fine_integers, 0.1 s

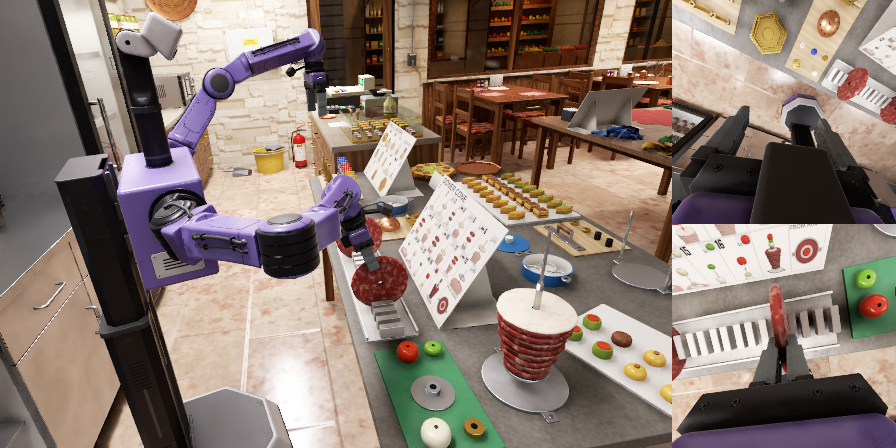R 496 -244 153, 33 -9 -94, -26 -97 0, 14. L 578 317 457, 0 0 -100, 0 -100 0, 94. Base. Camera 85 -1065 693, 33 85 -42, 92 -39 -6
49628,-24378,15313,30267,-3929,5264,1386,57780,31731,45682,-31411,0,12,9400,0,0,0

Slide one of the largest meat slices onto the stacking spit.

49911,-24427,20632,30253,-3938,5381,0,57694,31766,45720,-31416,-8,2,9400,0,10,-1
